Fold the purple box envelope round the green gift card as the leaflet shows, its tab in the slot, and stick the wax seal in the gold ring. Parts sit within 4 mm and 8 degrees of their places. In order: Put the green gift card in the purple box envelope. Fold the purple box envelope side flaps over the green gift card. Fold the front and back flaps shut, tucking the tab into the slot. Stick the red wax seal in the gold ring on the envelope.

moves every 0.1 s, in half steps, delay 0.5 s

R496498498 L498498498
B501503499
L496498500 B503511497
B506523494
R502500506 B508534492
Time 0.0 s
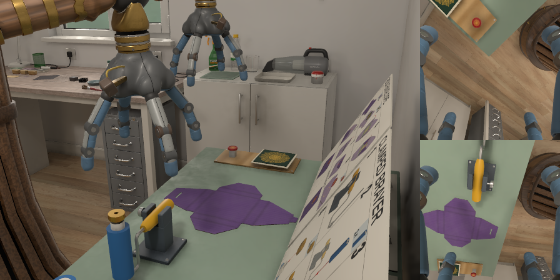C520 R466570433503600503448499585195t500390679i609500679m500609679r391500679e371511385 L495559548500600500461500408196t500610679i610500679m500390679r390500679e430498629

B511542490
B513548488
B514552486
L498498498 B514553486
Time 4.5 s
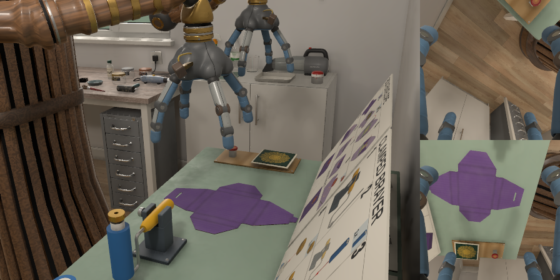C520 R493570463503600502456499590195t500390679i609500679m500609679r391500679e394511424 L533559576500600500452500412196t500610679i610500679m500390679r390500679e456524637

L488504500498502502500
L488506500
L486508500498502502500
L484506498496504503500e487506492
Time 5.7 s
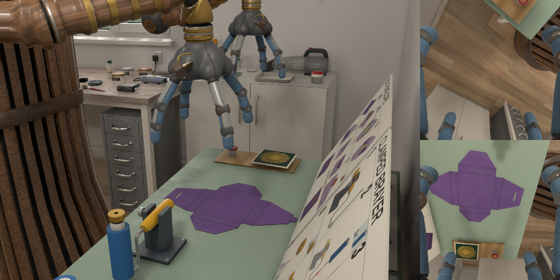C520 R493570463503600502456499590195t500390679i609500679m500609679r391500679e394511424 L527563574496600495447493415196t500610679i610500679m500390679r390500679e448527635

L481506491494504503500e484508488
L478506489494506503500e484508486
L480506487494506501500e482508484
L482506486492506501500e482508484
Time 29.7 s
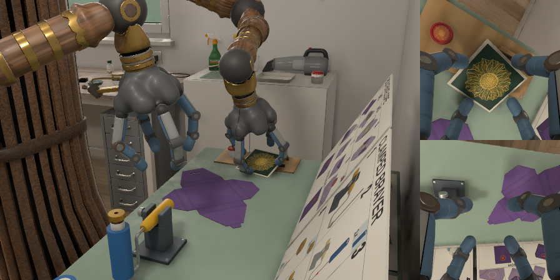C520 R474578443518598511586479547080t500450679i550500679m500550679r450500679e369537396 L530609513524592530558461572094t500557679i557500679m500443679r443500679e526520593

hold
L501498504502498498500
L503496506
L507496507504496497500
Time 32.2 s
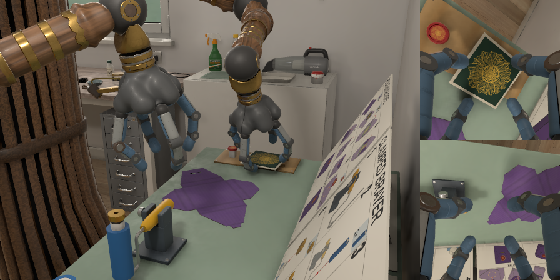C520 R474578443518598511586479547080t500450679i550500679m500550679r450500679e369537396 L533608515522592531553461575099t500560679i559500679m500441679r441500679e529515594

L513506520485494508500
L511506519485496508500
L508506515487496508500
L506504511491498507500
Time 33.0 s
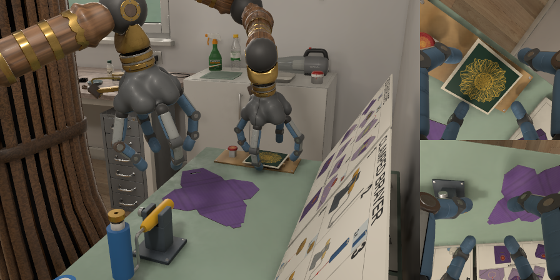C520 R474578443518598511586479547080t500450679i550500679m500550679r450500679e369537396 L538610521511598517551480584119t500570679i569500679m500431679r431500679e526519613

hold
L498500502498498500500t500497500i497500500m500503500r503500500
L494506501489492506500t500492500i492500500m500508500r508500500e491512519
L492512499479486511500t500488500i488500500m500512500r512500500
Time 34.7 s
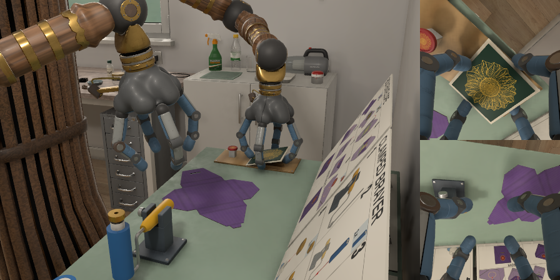C520 R474578443518598511586479547080t500450679i550500679m500550679r450500679e369537396 L537613521500600500543500590097t500558679i552500677m499442678r453500676e521525623

Li504500500
Li503500500r497500500
Lm500499500
Lr497500500
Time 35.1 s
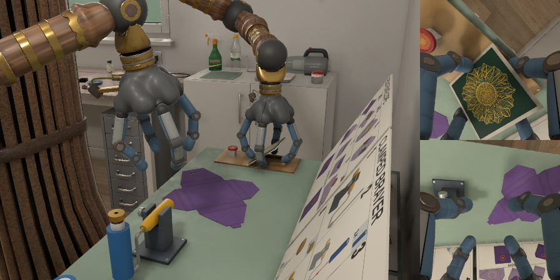C520 R474578443518598511586479547080t500450679i550500679m500550679r450500679e369537396 L537613521500600500543500590086t500554678i552500678m500448678r448500678e521525623

Lt500501500i502500501m500498500r497500501
L498498500t500507500i508500501m500493500r490500501
Lt500512500i515500500m500488500r483500500
Lt500511500i517500500m500489500r482500499
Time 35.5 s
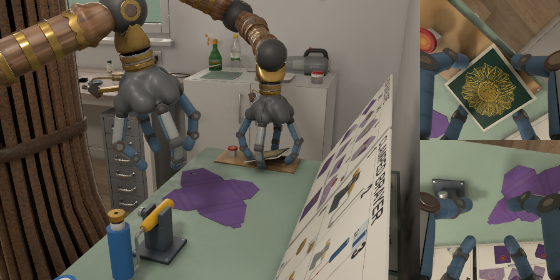C520 R474578443518598511586479547080t500450679i550500679m500550679r450500679e369537396 L537613521500600500543500590094t500557679i557500678m500443679r444500679e521525623

Li514500499r486500499
L498498500i505500500r498500500
Lr505500500
Li502499500
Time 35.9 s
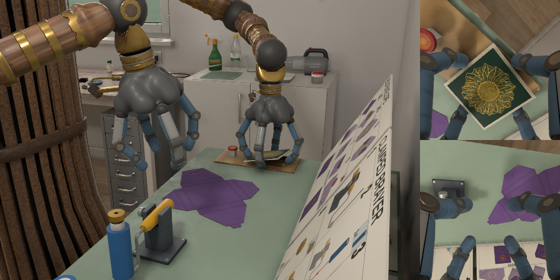C520 R474578443518598511586479547080t500450679i550500679m500550679r450500679e369537396 L537613521500600500543500590102t500561679i561500679m500440679r438500679e521525623

hold
Li502499500
hold
Li502499500
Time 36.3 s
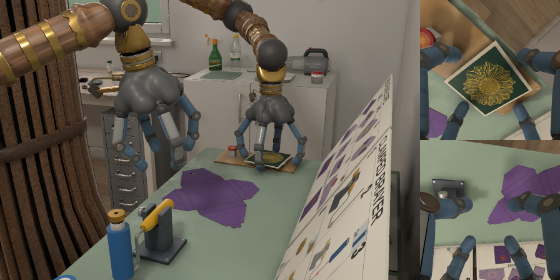C520 R474578443518598511586479547080t500450679i550500679m500550679r450500679e369537396 L537613521500600500543500590119t500569679i571501679m500431679r424500679e521525623

hold
Lt500499500i501499500m500501500r501500500
L500500500500508500500t500493500i494499500m500507500r507500500
L504500497500518500500t500488500i488500500m500512500r512500500
L504498497500518498500r512500500
Lt500495500i495500500m500505500r505500500
Lt500499500m500501500
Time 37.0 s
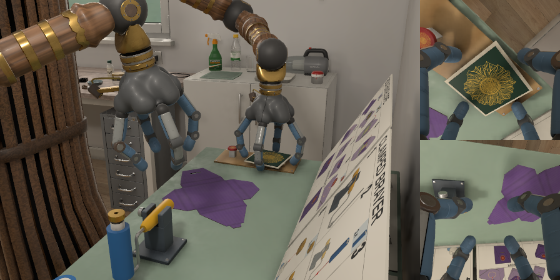C520 R474578443518598511586479547080t500450679i550500679m500550679r450500679e369537396 L537613521500600500543500590119t500569679i570500679m500431679r429500678e521525623

Lt500496499i495500499m501506499r503500500
Lt500493498i491500498m501510498r508500498
hold
Lr507500499
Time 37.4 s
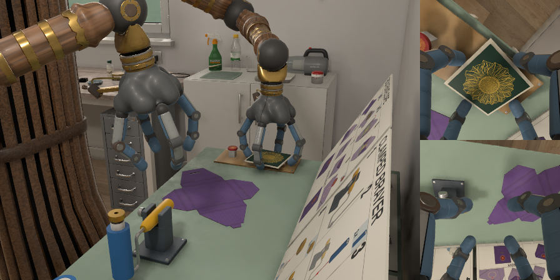C520 R474578443518598511586479547080t500450679i550500679m500550679r450500679e369537396 L538613521500600500553500585101t500560679i561500679m499439679r440500679e522523622

Lt500494499
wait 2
L498494502
L498488502
L498482502
L498478500
L500478500
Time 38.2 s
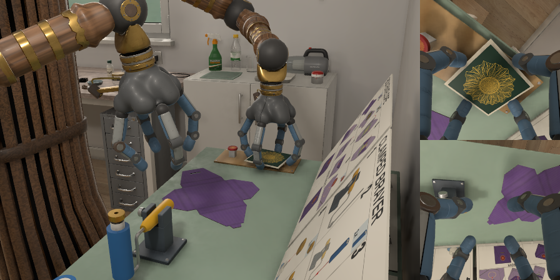C520 R474578443518598511586479547080t500450679i550500679m500550679r450500679e369537396 L538613521500600500552500585100t500559679i561500678m500440679r441500678e522523622

L500480500
L498486502
L498494502
hold
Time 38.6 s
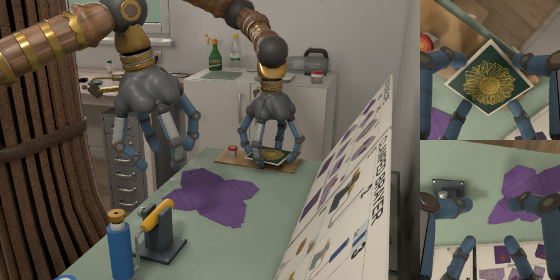C520 R474578443518598511586479547080t500450679i550500679m500550679r450500679e369537396 L538610521500600500552500585100t500559679i561500678m500440679r441500678e522522623

hold
R491494493500498498500 L488498489500504500500
R483486480501498496500 L475496477500510500500
R471478464503496494500 L458494457500520500500e513494460
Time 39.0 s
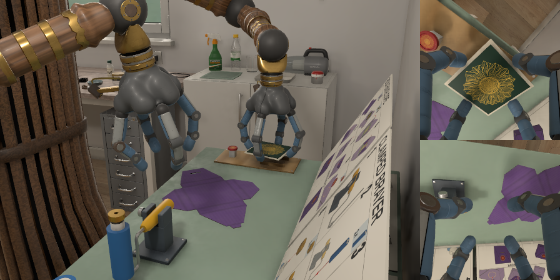C520 R474578443518598511586479547080t500450679i550500679m500550679r450500679e369537396 L538607521500600500552500585100t500559679i561500678m500440679r441500678e522521623

R461472453505492493500 L443492441500526500500e514494444
R456468447505492491500 L434492432500530500500e513498432
R459468449503494492500 L432494429500532500500e510502426
R469476462503496494500 L432498429500532500500e507502422
R481484478501496496500 L432502429498532500500e505500419
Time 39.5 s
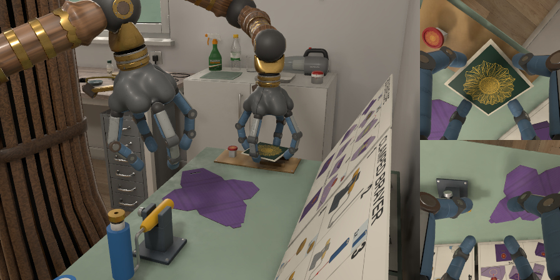C520 R471575439520597512584476549080t500450679i550500679m500550679r450500679e362536395 L533607516500600500559500581100t500559679i561500678m500440679r441500678e524520618

R491492491 L432502431498532500500
L432502433498532500500
R500498502 L434500434498530500500
L439500438500528500500
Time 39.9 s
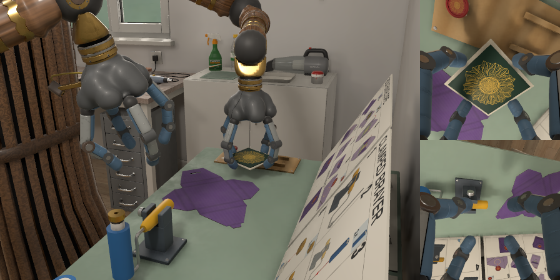C520 R462569428525595517580470552080t500450679i550500679m500550679r450500679e348534396 L518606500500600501577499564100t500559679i561500678m500440679r441500678e526520603

L453500452500522500500e493496436
L470500470498514500500e495496460
L486498488
hold
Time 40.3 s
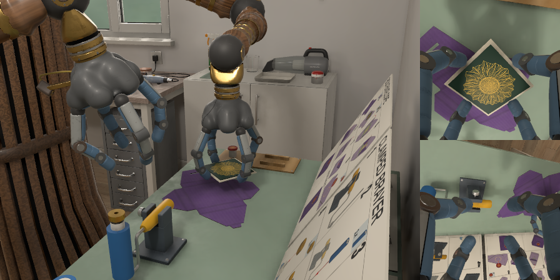C520 R461568426526595517579469553080t500450679i550500679m500550679r450500679e346534396 L504607484500600500590500544100t500559679i561500678m500440679r441500678e526521585

hold
hold
hold
L498498502
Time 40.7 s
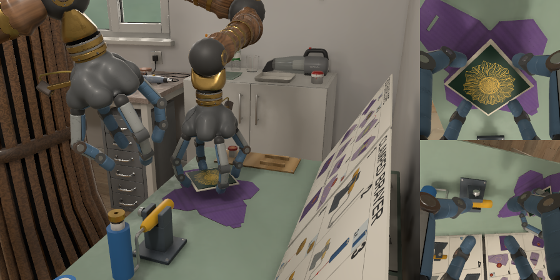C520 R461568426526595517579469553080t500450679i550500679m500550679r450500679e346534396 L496607476500600500594499533100t500559679i561500678m500440679r441500678e525520575

R499498504
R499496506
hold
R498498502
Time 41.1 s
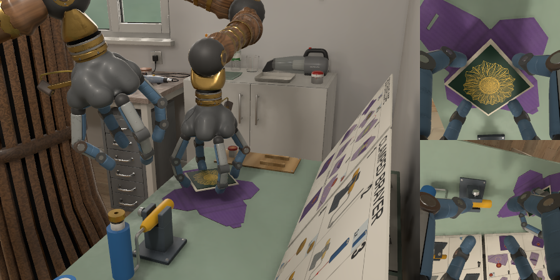C520 R462568426526595517579469553080t500450679i550500679m500550679r450500679e346534396 L496607476500600500594500533100t500559679i561500678m500440679r441500678e525520575

hold
R498498502
L498506502m499509499r507499499
L500516502500498500500
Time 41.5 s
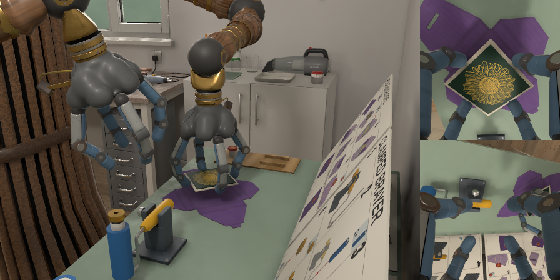C520 R461568427526595517579469553080t500450679i550500679m500550679r450500679e346534396 L496607476500600500594500533100t500559679i561500678m500440679r441500678e525520575

L502526502
L502530502500496500500
L498526502
L498516502
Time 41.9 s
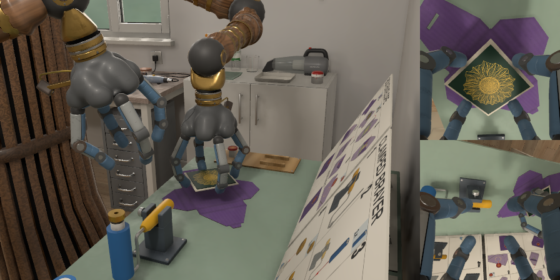C520 R461568427526595517579469553080t500450679i550500679m500550679r450500679e346534396 L496607476500600500594500533100t500559679i561500678m500440679r441500678e524520575

hold
hold
Lt500496499i494501499m501507499r505500499
L500500502t500499500i498500500m500502500r502500500
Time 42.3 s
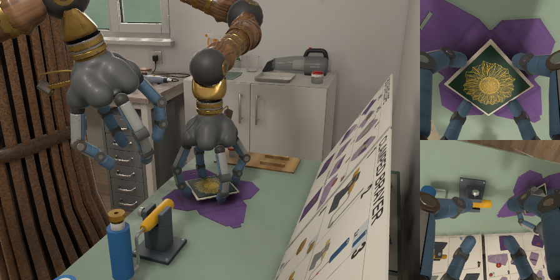C520 R461568427526595517579469553080t500450679i550500679m500550679r450500679e346534396 L497613476500600500593500536100t500559679i560500678m499440679r441500678e523524575

Lt500501500i501500500m500499500r499500500
Lt500501500i501500500
Lt500502500i502500500m500498500r498500500
Lt500502500i503500500m500497500r497500500
Lt500506500i506500500m500493500r493500500
Lt500508500i510500500m500489500r489500500
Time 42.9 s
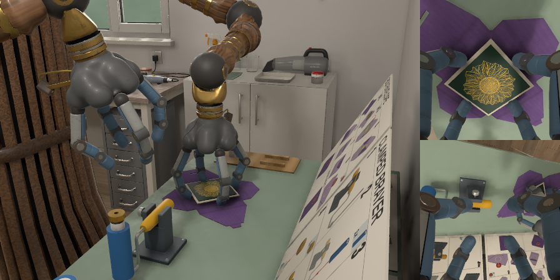C520 R461568427526595517579469553080t500450679i550500679m500550679r450500679e346534396 L497614476500600500593500536102t500561679i562500679m499439679r440500679e523524575

Li511500500m500489500r489500500
Li509500500m501491500r491500500
Li506500500m501494500r494500500
hold
Li501500500
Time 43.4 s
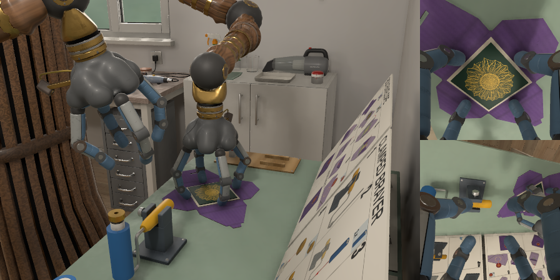C520 R461568427526595517579469553080t500450679i550500679m500550679r450500679e346534396 L497614476500600500593500536113t500566679i567500678m499434678r435500678e523524575

L501494504m500499501r500500501
L503486504498500502500i499500501m500500501r501500501
L517474508497500508500i496500500m500504500r504500500
L532464514494502515500i495500500m500505500r504500500
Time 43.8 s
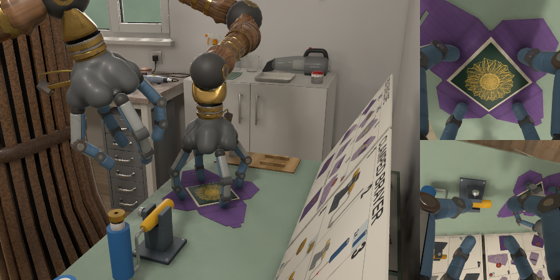C520 R461568427526595517579469553080t500450679i550500679m500550679r450500679e346534396 L497614476500600500593500536124t500570679i575500678m500426678r426500678e523524575

L549460520491504523500
L560460522490504528500r502500500e512490555
L553468521491502523500
L536478515494500517500
L515488508497500510500
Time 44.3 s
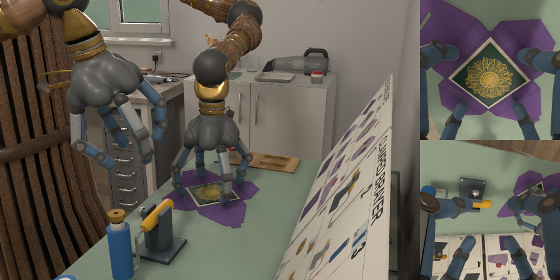C520 R461568427526595517579469553080t500450679i550500679m500550679r450500679e346534396 L499610477496600499593504535123t500570679i573500679m500427679r428500679e524523580

L503496504
hold
hold
hold
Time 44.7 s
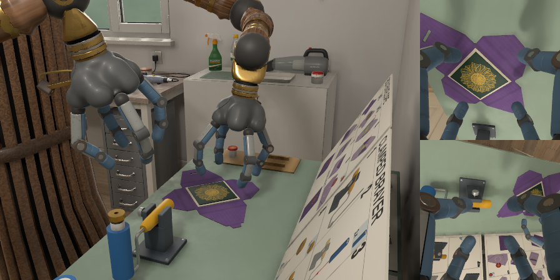C520 R461568427526595517579469553080t500450679i550500679m500550679r450500679e346534396 L510603480478597492592523532121t500570679i571500679m500430679r430500679e526522590

hold
R501498504
hold
hold
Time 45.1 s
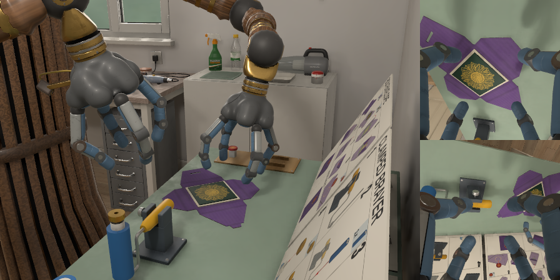C520 R461568427526595517579469553080t500450679i550500679m500550679r450500679e346534396 L511602481475597492591526532121t500570679i570500679m500430679r430500679e526522591

R499498504
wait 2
Rt500504501i499500501m500499501r501500501
Rt500523502i495502505m500495505r506501503
Rt500549497i489503509m500489509r505502510
Rt500567484i486504508m500486508r514503509
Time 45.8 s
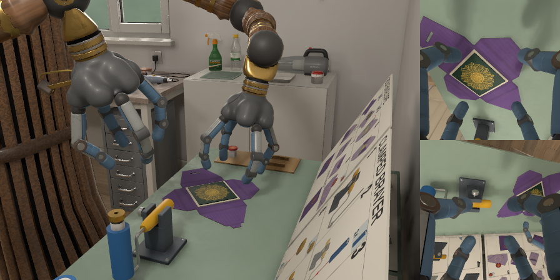C520 R461568427526595517579469553080t500450679i550500679m500550679r450500679e346534396 L511602481475597492591526532121t500570679i570500679m500430679r430500679e526522591

Rt500557478i487504505m500487505r514503506
Rt500533482r512502502
Rt500513490i494501500m500494500r506501500
Rt500502498i495500498m500495498r504500499
Rt500491507i490498490m500489490r511499489
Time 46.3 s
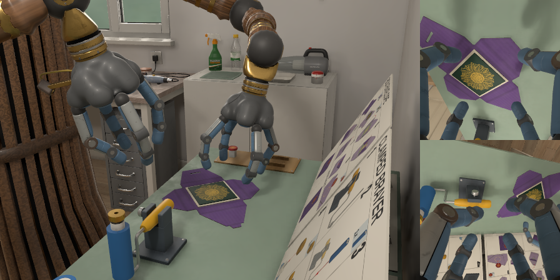C520 R461568427526595517579469553028t500496678i543503688m500543688r454502688e346534396 L511602481475597492591526532121t500570679i570500679m500430679r430500679e526522591

Rt500488509i494496471m500490471r508497471
Rt500483512i503495452m500499452r500497452
Rt500479514i510497458m500504454r493497453
Rt500477515m500496463r488499472
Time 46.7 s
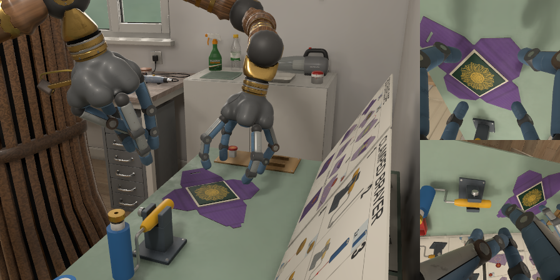C520 R461568427526595517579469553000t500527661i533505689m500535689r466504689e346534396 L511602481475597492591526532121t500570679i570500679m500430679r430500679e526522591

Rt500487507m501502482
Rt500495503i504500496r494500498
Ri502500496m500503497r497500499
Lt500495502i497500501m500502501r502500501
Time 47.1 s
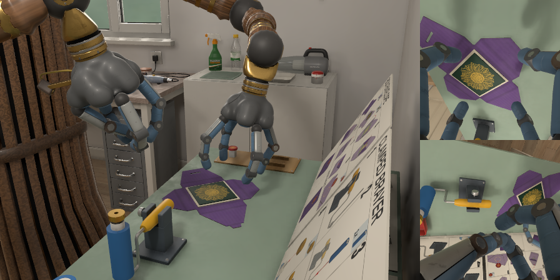C520 R461568427526595517579469553000t500514671i527500644m499532651r475500643e346534396 L511602481475597492591526532121t500570679i570500679m500430679r430500679e526522591

Rt500499500 Lt500472505i489499506m500511506r510499506
Rt500498501 Lt500444502i476497510m499524510r524498510
Rt500499500 Lt500424489i469495509m499531509r531497509
Rt500500499 Lt500428476i470496505m499530505r531497505
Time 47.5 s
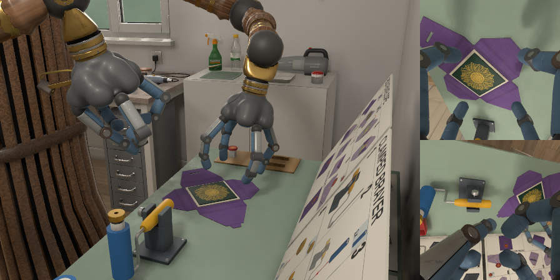C520 R461568427526595517579469553013t500500679i534500634m500533633r466500633e346534396 L511602481475597492591526532121t500570679i570500679m500430679r430500679e526522591

Rt500501499
Lt500477484m500512499
Lt500494495i494500498m500506498r505500498
Lt500504503i489501490m500512490r509501490
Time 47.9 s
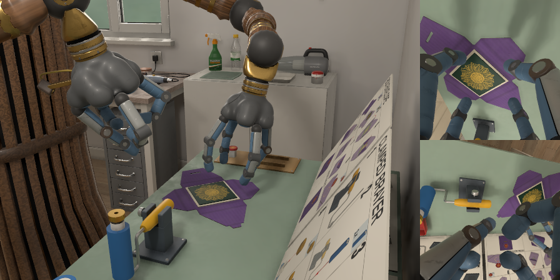C520 R461568427526595517579469553015t500499680i534500633m500534632r466500632e346534396 L511602481475597492591526532051t500517683i553497689m500447689r447498689e526522591

Lt500517512i494503470m500508470r505503470
Lt500522515i499504452m501500450r501503451
Lt500519513i511504454m501496454r490503453
Lt500515509i513502472m501503465r489501475
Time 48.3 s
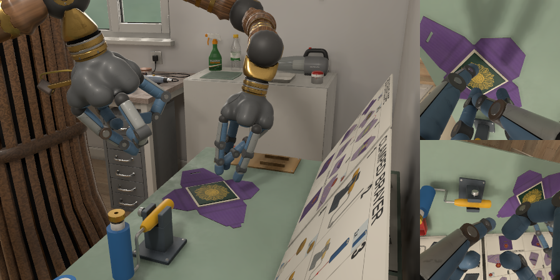C520 R461568427526595517579469553015t500500679i534500633m500534632r466500632e346534396 L511602481475597492591526532000t500473662i533495689m499465690r468496690e526522591

Lt500505502m500496486
Lt500507503i505500497m500496494r495500497
hold
R499504508502502500500 L503498504498500502500t500504502
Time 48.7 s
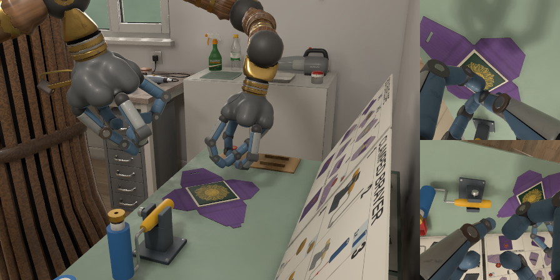C520 R461568427526595517579469553015t500500679i534500633m500534632r466500632e346534396 L511602481475597492591526532001t500491675i524499643m500471646r476499643e526522591

R499516520502504498500 L511500507497500505500
R497532539501506496500 L524504511497500508500
R496552557503510494500 L537506517496500515500
R495566569503514492500 L543508520493500519500
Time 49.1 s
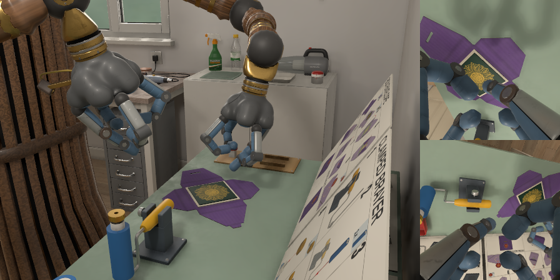C520 R461568427526595517579469553015t500500679i534500633m500534632r466500632e346534396 L511602481475597492591526532013t500499678i534500632m500466632r467500633e526522591

R494572577503514492500 L547510522491500521500
R493574580505514491500 L545514520493500521500
R495574579505514489500 L539522517493500519500
R496574577505514489500e467540557 L530530512493500519500e490518485
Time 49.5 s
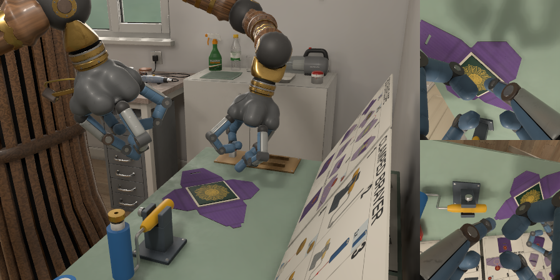C520 R461575434530594517581466548015t500500679i534500633m500534632r466500632e344541401 L516603482469594490589533531015t500500678i534500632m500466632r466500632e525524593

R498572573506514487500e470506518 L524536511494500517500e489516477
R504572558506510485500e472476486 L517536508496500513500e489518477
R507570539507506481500e476466475 L509532505497500508500e489516479
R509560523507502481500e482466474 L502520502
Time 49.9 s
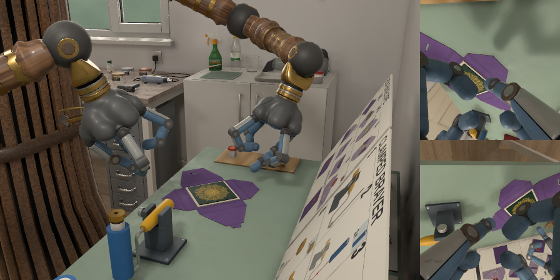C520 R461592451538591516583458537015t500500679i534500633m500534632r466500632e336555416 L525606486454587484582549529015t500500678i534500632m500466632r466500632e523528595

R505546509506500487500e494470473 L498510502
R502530502505500491500e503476475 L498504502
R500514498501500496500e504488485
R500504500e505496493
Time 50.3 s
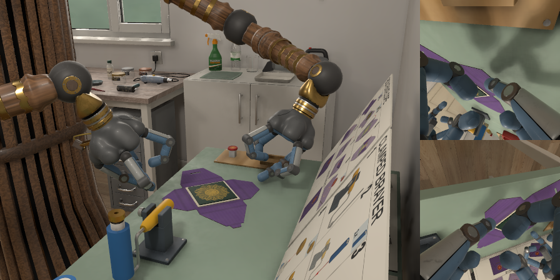C520 R463608464550585517580448529015t500500679i534500633m500534632r466500632e329553417 L529614488444581481576559526015t500500678i534500632m500466632r466500632e520532591

hold
hold
hold
hold
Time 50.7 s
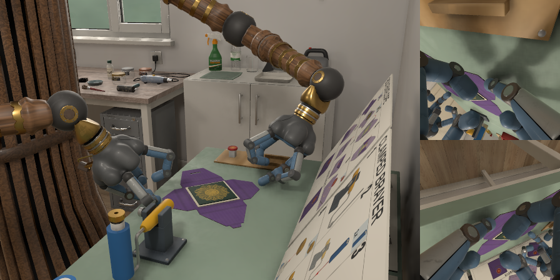C520 R464615465556581519576441527014t500500679i534500633m500534632r466500632e328549413 L529615488444581481576559527015t500499678i534500632m500466632r466500632e520533590

hold
R498500498
Lt500501501
Rt500498501
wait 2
R508500503 L492500499t500502501
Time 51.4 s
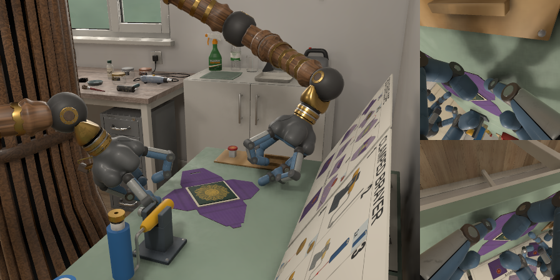C520 R464615465556581519576441527014t500501678i534500633m500534632r466500632e328549413 L529615488444581481576559527015t500499678i534500632m500466632r466500632e520533590

R515500506 L485500496498498500500
R513500506 L485500496
R509500505 L490500499t500502502
R505498503500500498500t500497502 L494496501500500502500t500503502
R503496504501500496500 L496496501499500504500
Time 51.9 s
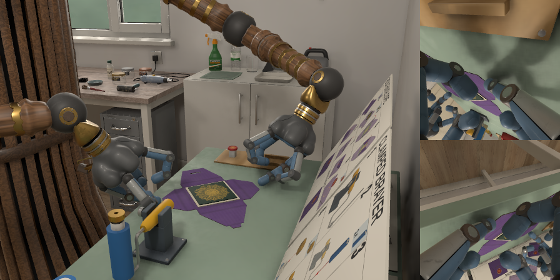C520 R464615465556581519576441527014t500501678i534500633m500534632r466500632e329549413 L529615488444581481576559527014t500499678i534500632m500466632r466500632e520533590

R500496502503500492500 L498496502497500508500t500504502
R498496502505500489500 L498496502495500511500
R498496502504500487500t500498501 L500496502495500511500
R498494502504500487500e487486494 L500496502495500511500t500502501
